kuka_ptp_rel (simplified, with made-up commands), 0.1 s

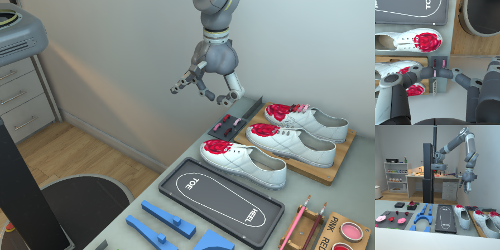R joints 25 55 -42 94 30 59 161, 405 -479 165, 0 0 -100, -14 99 0, 9, tips 0 -19 157, 30 119 162, 0 13 158, -30 119 162. Torso joints 848. Base. Camera -105 -942 645, 51 58 -63, 72 -69 -5

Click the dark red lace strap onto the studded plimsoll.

PTP_REL {A1 0.08, A2 -0.07, A3 0.02, A4 0.08, A5 0.03, A6 -0.03, A7 -0.12}
GRIP(11.0)
SET_base({forward 20.5, left 0.0, turn_left -0.05})
